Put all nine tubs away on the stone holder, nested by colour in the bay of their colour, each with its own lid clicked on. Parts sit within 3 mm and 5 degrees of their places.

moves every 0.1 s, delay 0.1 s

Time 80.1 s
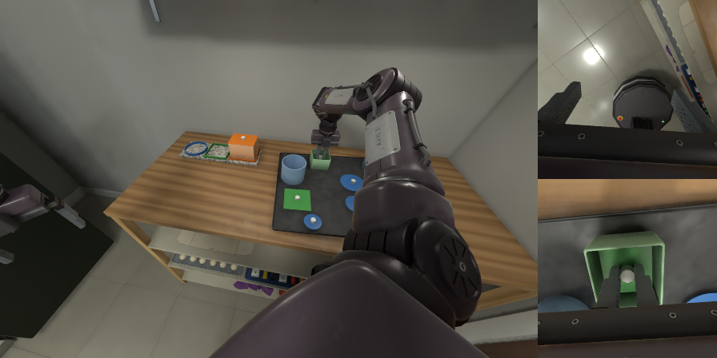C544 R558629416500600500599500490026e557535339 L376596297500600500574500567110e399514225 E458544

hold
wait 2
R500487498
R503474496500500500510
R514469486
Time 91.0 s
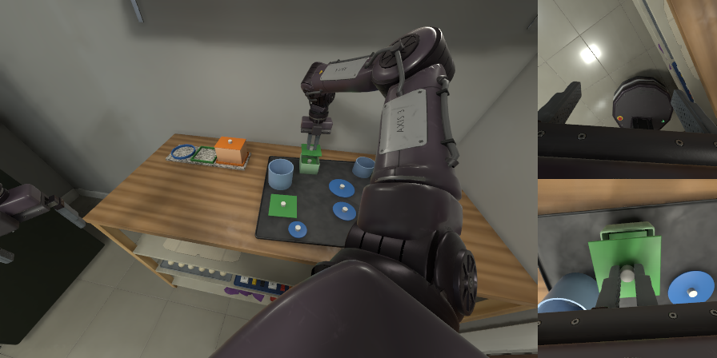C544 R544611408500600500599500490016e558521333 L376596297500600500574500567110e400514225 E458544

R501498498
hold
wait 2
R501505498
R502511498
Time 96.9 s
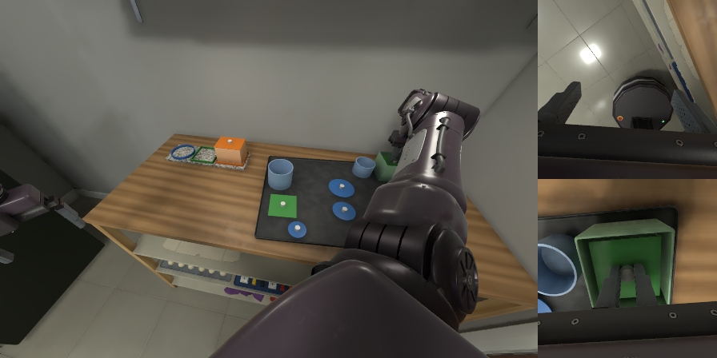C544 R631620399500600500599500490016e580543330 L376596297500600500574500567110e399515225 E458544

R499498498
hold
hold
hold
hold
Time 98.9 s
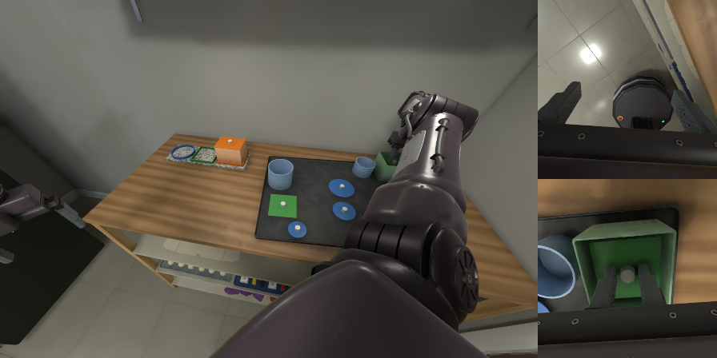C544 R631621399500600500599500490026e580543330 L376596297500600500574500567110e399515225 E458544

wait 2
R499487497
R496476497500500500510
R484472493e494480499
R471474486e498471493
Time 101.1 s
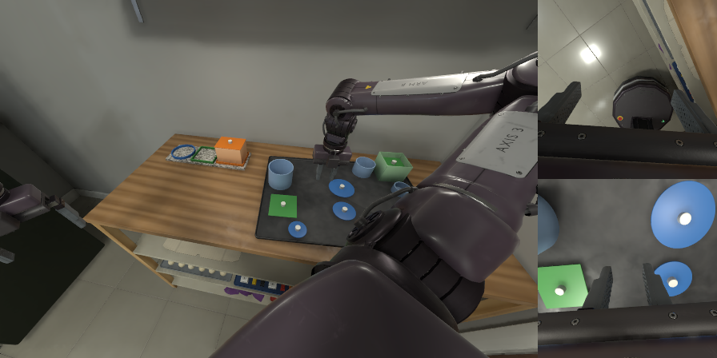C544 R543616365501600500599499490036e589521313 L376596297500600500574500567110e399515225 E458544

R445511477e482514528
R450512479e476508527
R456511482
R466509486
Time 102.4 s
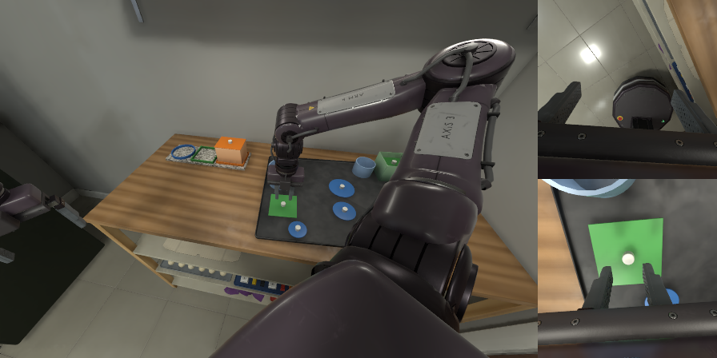C544 R512625353500600500599500490036e575523327 L376596297500600500574500567110e400515225 E458544

hold
hold
hold
R501506498
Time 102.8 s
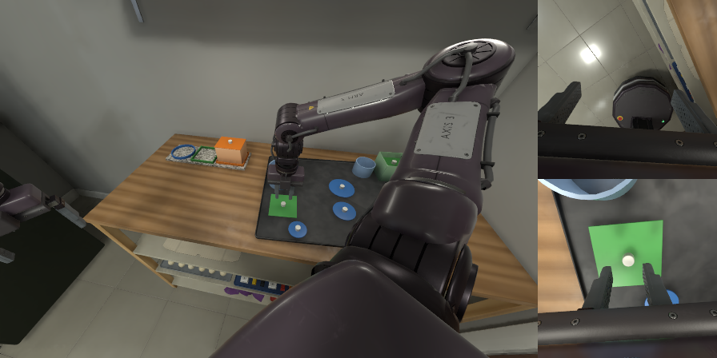C544 R512625353500600500599500490036e575523327 L376596297500600500574500567110e400515225 E458544

R502513499
R502518499500501500500
R500520499
R500516498
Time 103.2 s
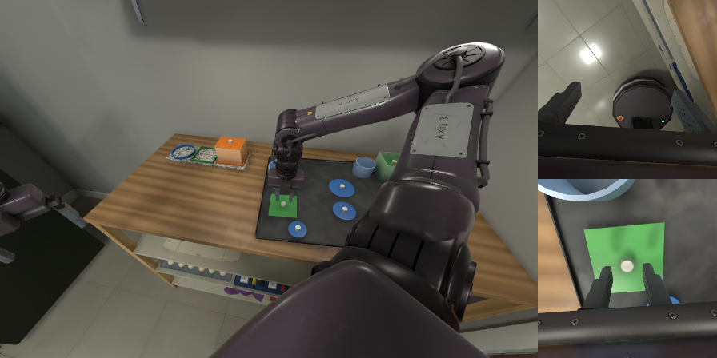C544 R513631353500600500599500489036e573525329 L376596297500600500574500567110e400515225 E458544

R500509498
R500504499
hold
hold
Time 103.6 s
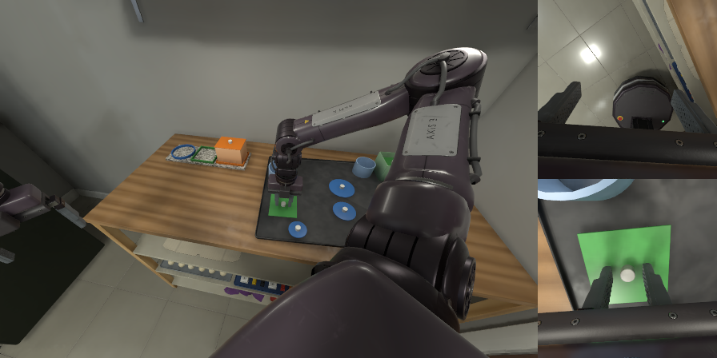C544 R513636353500600500599500489036e572526330 L377596297500600500574500567110e400514225 E458544

R501498498500500499464
R501499498
hold
R500499499
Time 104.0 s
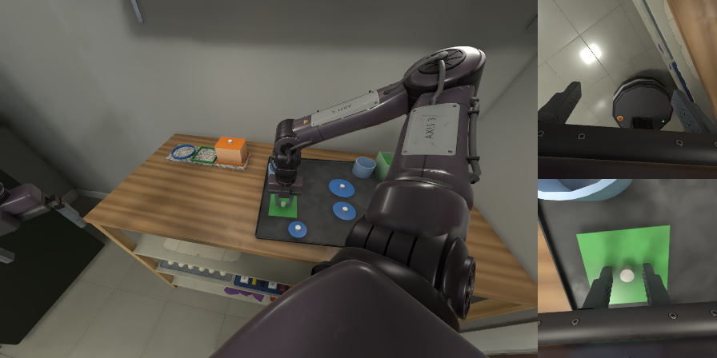C544 R513636353501600500599499489036e571526330 L376596297500600500574500567110e400514225 E458544

hold
hold
hold
hold
hold
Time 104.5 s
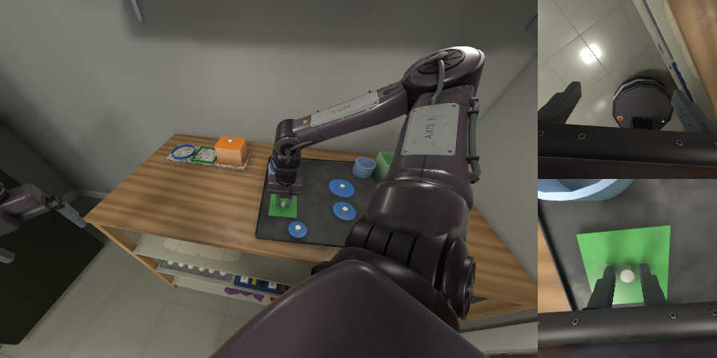C544 R513636353501600500599499489022e571526330 L377596297500600500574500567110e400514225 E458544

hold
hold
hold
R501488499
R502475499
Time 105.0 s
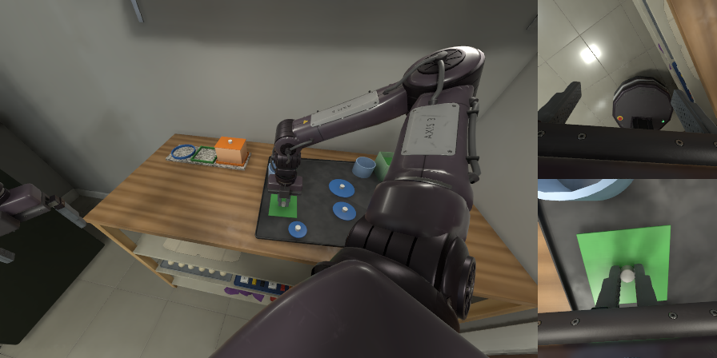C544 R513634353501600500599499489016e572525330 L377596297500600500574500567110e400514225 E458544

R508462501
R516453504
R522449507500500500500e517483477
R528451509e510470471
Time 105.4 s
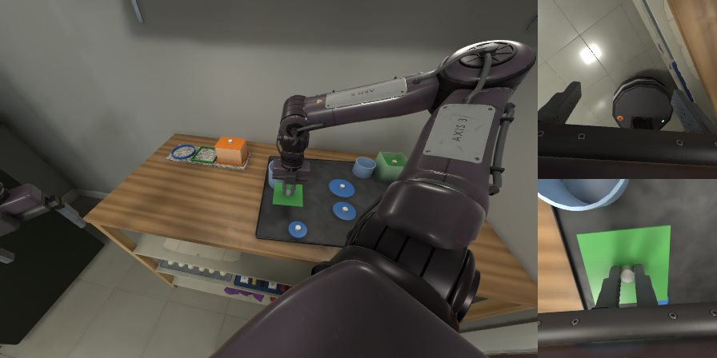C544 R517618355500600500599500489016e579523324 L377596297500600500574500567110e400514225 E458544

R539465513e509471470
R549480517e512484475
R555489520e512493480
R556493520e508494484
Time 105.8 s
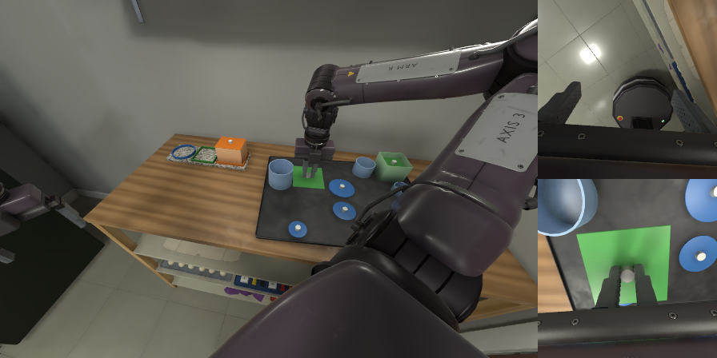C544 R538605363500600500599500489016e587513309 L376596297500600500574500567110e400515226 E458544

R556494519
R555494519
R554494519
R554495519
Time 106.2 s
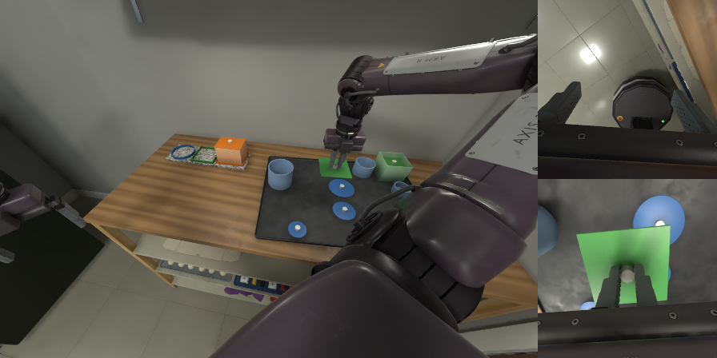C544 R563603372500600500599500489016e588511304 L376596297500600500574500567110e399515225 E458544

R555496519
R555497520
R555497520
R554497519
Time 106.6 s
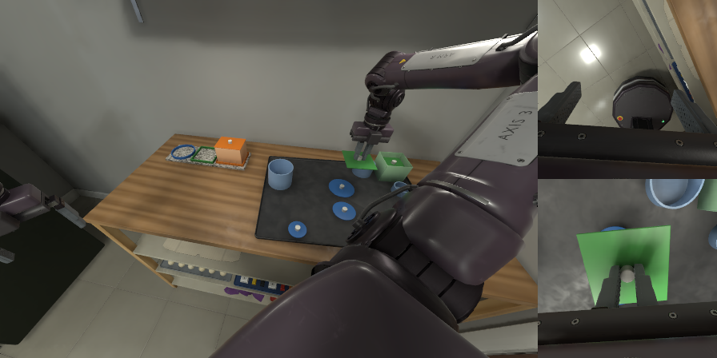C544 R587602382500600500599500489016e586511307 L376596297500600500574500567110e399515225 E458544

R554498519
R555499519
R554499519
R552500519501501500500
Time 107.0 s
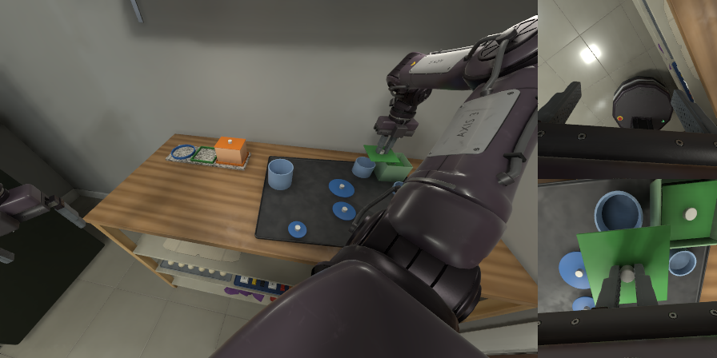C544 R611601391500600499599500489016e581518319 L376596297500600500574500567110e399515225 E458544

R548502517
R542503515
R531503510501500499500
R520504505
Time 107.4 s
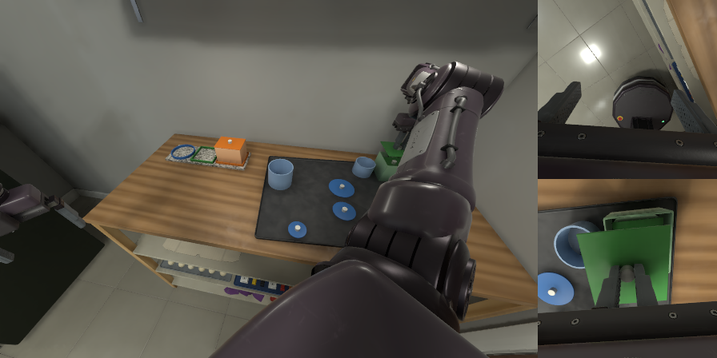C545 R629603398500600499599500489016e577533329 L376596297500600500574500567110e399515225 E458544

R510502501
hold
hold
hold
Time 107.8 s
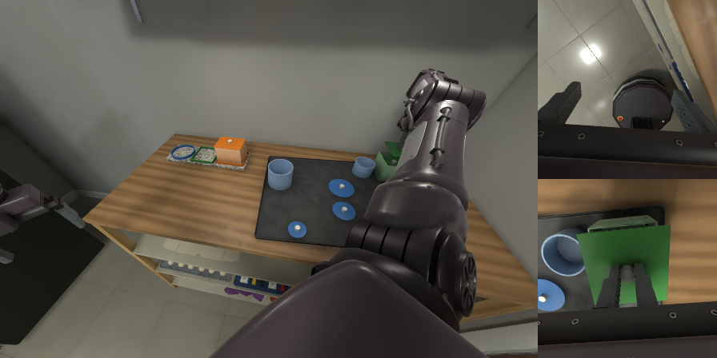C544 R632604399500600500599500489016e578537330 L376596297500600500574500567110e399515225 E458544

hold
hold
R499499497
R499499496
R499498496
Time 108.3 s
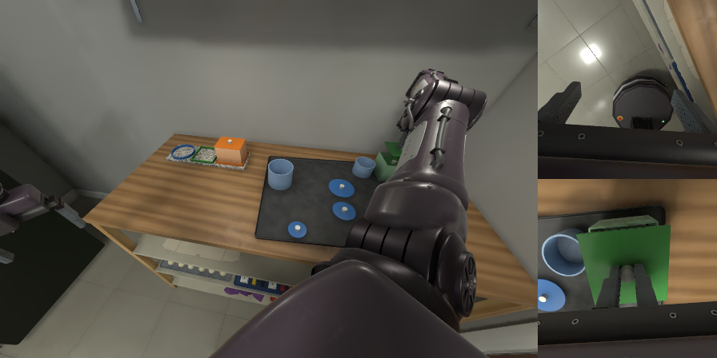C544 R631604399500600500599500488016e578537330 L376596297500600500574500567110e399515225 E458544

hold
hold
hold
R499505497
R498511497
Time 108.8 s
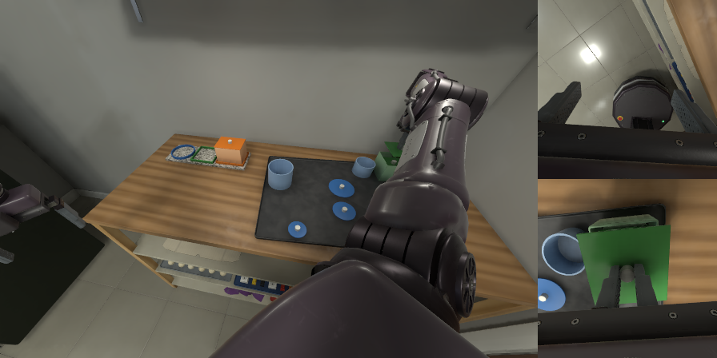C544 R631604399500600500599500488016e578536330 L376596297500600500574500567110e399515225 E458544

R498516497
R499518498
R500515498
R500509497
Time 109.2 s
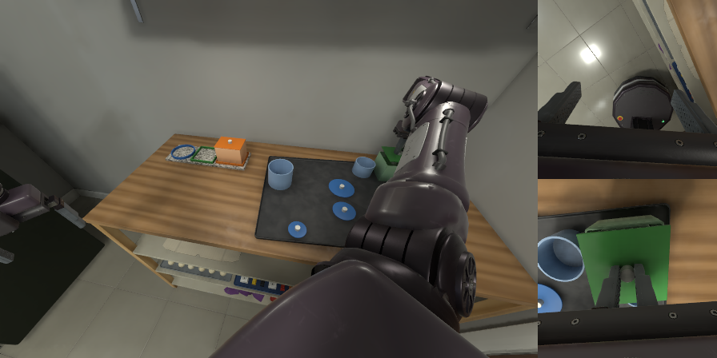C544 R631611398500600500599500488016e579538330 L376596297500600500574500567110e399515225 E458544

R499505497
R499505497
R499506497
R500509497
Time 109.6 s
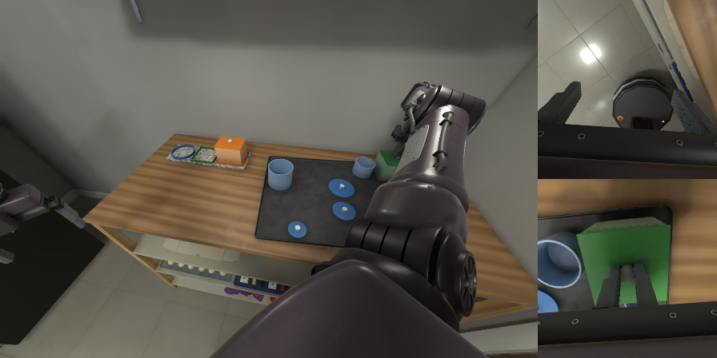C544 R631615398500600500599500488016e580540330 L376596297500600500574500567110e399515225 E458544

R500510497
R500514497
hold
R500514497
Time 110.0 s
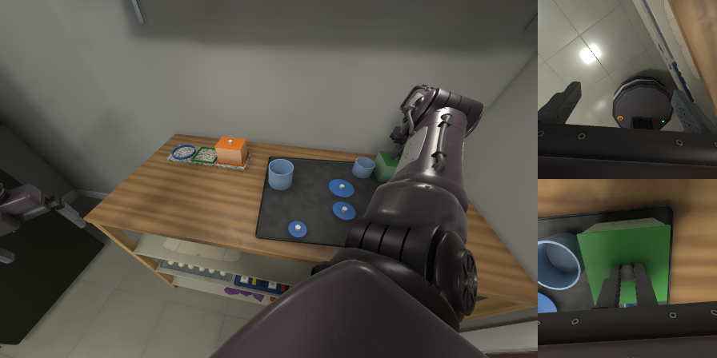C544 R632616400501600501599499489016e580541331 L376596298500600500574500567110e400515226 E458544

hold
hold
R500518497
R500521497
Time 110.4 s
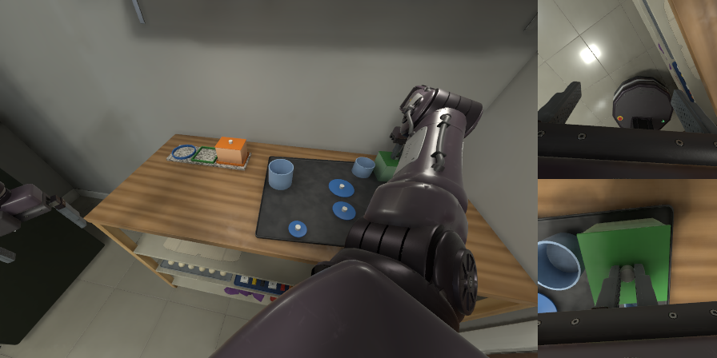C544 R632616400502600501599499488016e581541331 L376596298500600500574500567110e400515227 E458544

R500521497
hold
hold
R500509497
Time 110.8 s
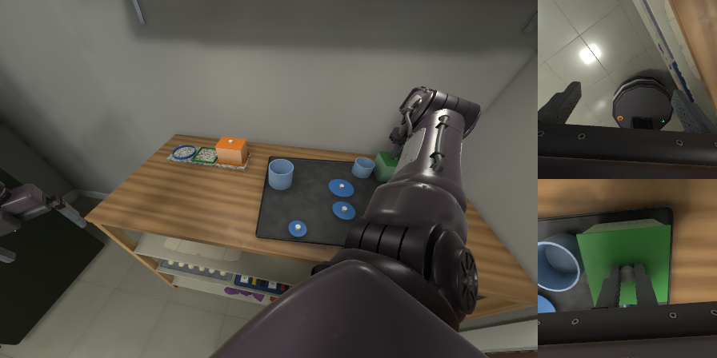C544 R632616401502600502599499489016e581542332 L376597298500600500574500567110e400515228 E458544

R500497497
R499478497
R496456496
R490442494500503500500
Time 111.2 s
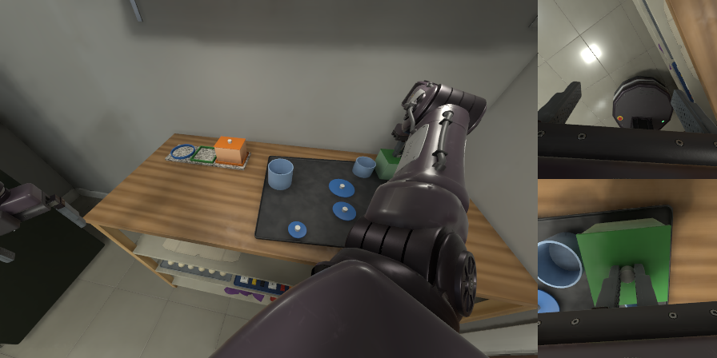C545 R630608398500600500599500488016e578536328 L376596297500600499574501567110e399514224 E458544

R482442493500506500500e486476501
R469456493501510500500e485471497
R456470493501514500500
R450477491500517500500
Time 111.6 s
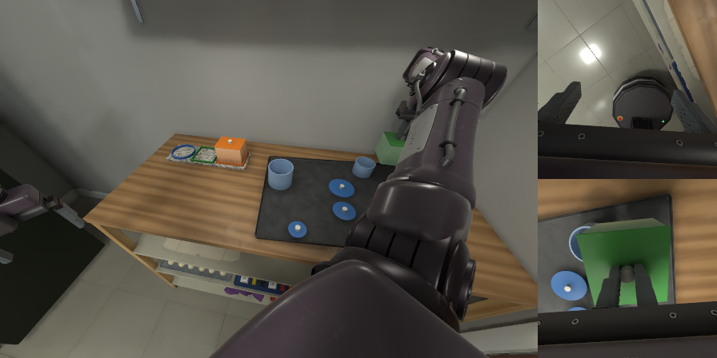C544 R619590397500600501596500474016e574522326 L376596297500600500574500567110e399515225 E458544

R448479489499518500500
R446481488499518501500e497473482
R447484488500518500500e498474480
R451488489501516500500e499481484
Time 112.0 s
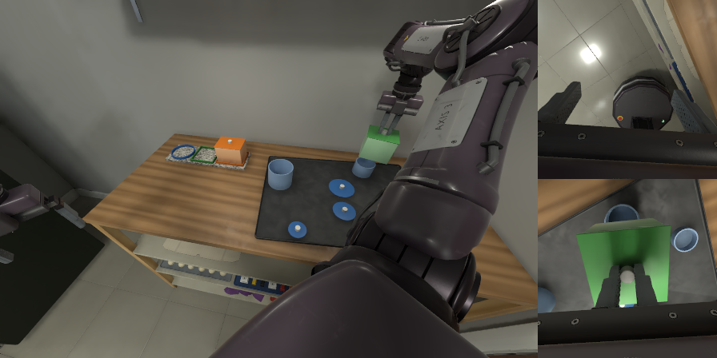C544 R596583393501600500586499449016e573509317 L376596297500600500574500567110e399515225 E458544

R458494491500514500500e499490490
R470499494500510501500e498494495
R481503496500507501500e499498498
R491502497
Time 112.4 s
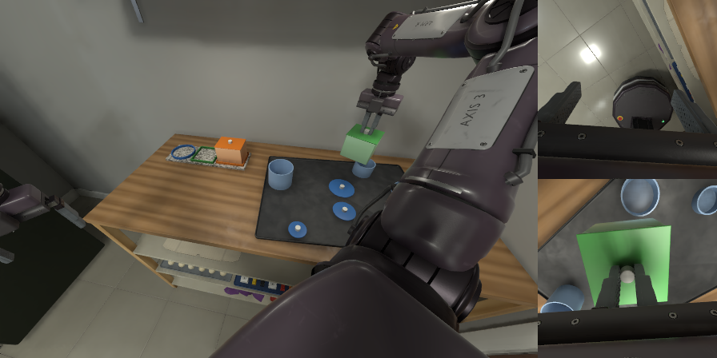C544 R582582390500600500576500435016e574505313 L376596297500600500574500567110e399515225 E458544

hold
hold
hold
B501500503
B505502513
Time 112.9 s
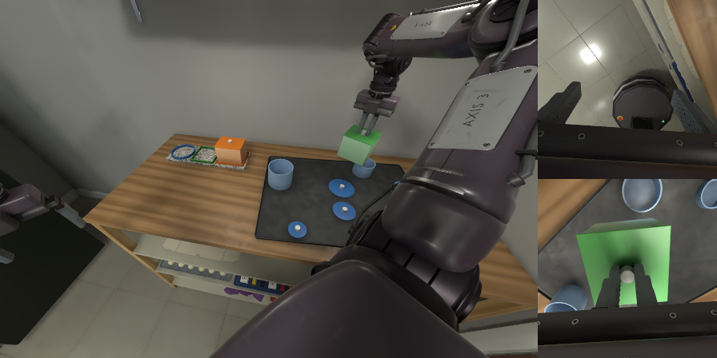C544 R582583390500600500576500435016e574505313 L376596297500600500574500567110e399515225 E458544

B511505528
R497498498 B517508542
B521510554
B525512563
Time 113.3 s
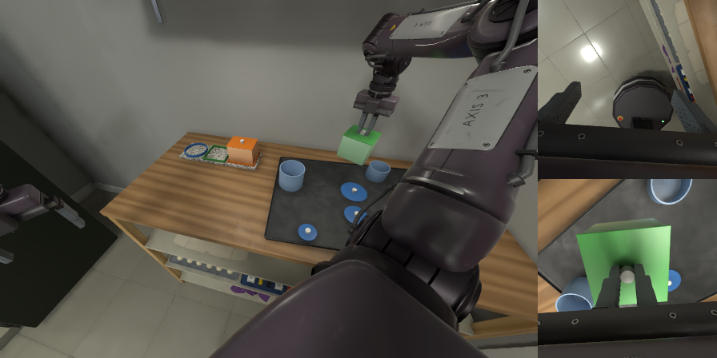C544 R581583390500600500576500435016e572506313 L375596297499600500574501567110e397515225 E458544

B527513569
B528514571
B527514571
B526513568
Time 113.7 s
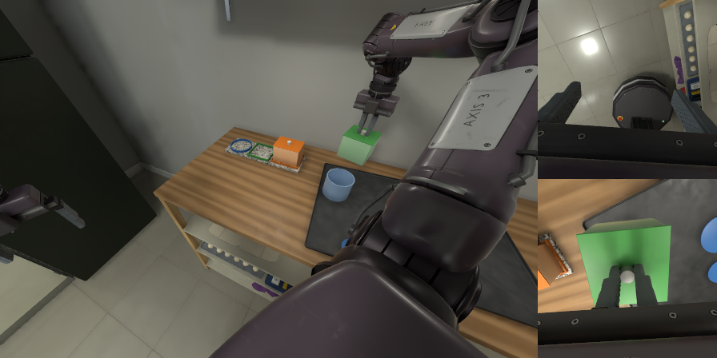C545 R581583390500600500576500435016e574505312 L376596297500600500574500567110e399515224 E458544

B523512562
B520510553
B516508542
B511505528
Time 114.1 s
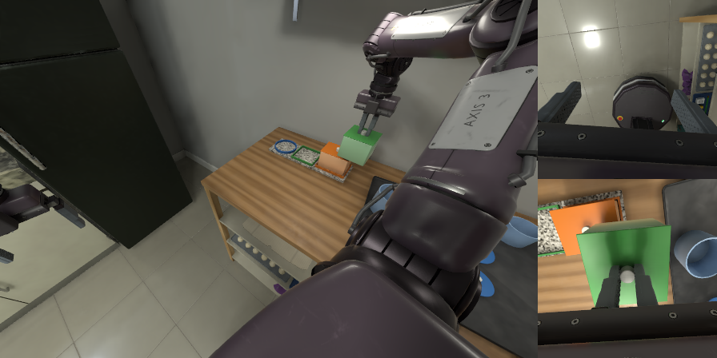C545 R582583390500600500576500435016e573505313 L377596297500600500574500567110e399514223 E458544

B505502513
hold
hold
hold
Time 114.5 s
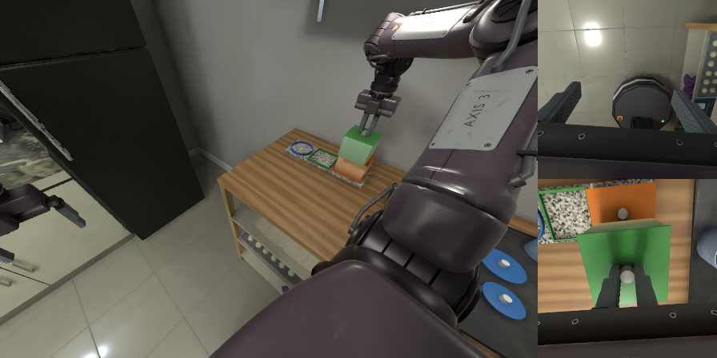C544 R582583390500600500576500435016e575506312 L377596297500600500574500567110e400514225 E458544

hold
hold
hold
hold
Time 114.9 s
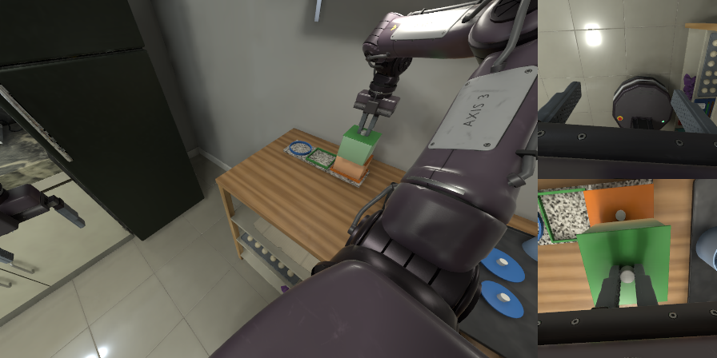C544 R581583390500600500576500435016e574505313 L376596297500600500574500567110e399515225 E458544

hold
hold
hold
hold
